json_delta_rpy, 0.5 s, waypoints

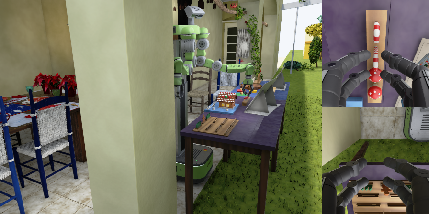R 145 -568 1014, 1 -1 -100, -1 100 -1, 25, tips 18 -20 147, 18 21 147, -18 20 147, -18 -20 146. L 527 263 890, 0 3 -100, 100 -2 0, 15, tips 19 16 146, 18 -15 147, -18 -16 147, -18 16 147. Base. Camera 890 -2220 1447, -46 84 -27, 88 47 -4

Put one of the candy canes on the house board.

{"right": {"position": {"x": -0.3, "y": -0.1, "z": 0.0}, "grip": 0.19, "thumb": {"thumb_x": 0.0, "thumb_y": 0.3, "thumb_z": -0.5}, "index": {"index_x": 0.0, "index_y": -0.1, "index_z": 0.2}, "middle": {"middle_x": 0.0, "middle_y": -0.3, "middle_z": 0.1}, "ring": {"ring_x": 0.0, "ring_y": -0.3, "ring_z": 0.1}}, "left": {"position": {"x": 0.1, "y": 0.0, "z": -10.4}, "rotation": {"roll": 0.0, "pitch": -0.2, "yaw": 0.0}, "grip": 0.00, "thumb": {"thumb_x": 0.0, "thumb_y": -9.8, "thumb_z": 0.0}, "index": {"index_x": 0.0, "index_y": 11.2, "index_z": -0.1}, "middle": {"middle_x": 0.0, "middle_y": 9.2, "middle_z": 0.1}, "ring": {"ring_x": 0.0, "ring_y": -9.3, "ring_z": 0.1}}}
